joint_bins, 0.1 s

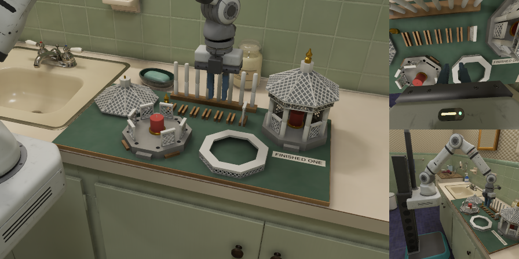R joints 36 37 100 -2 42 -38, 507 -332 931, 0 -3 -100, 5 -100 3, 23. Torso joints 534. Base. Camera -342 -560 1413, 78 27 -56, 34 -94 2

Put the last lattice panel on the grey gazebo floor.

128 137 112 127 133 128 54 128 128 128 128
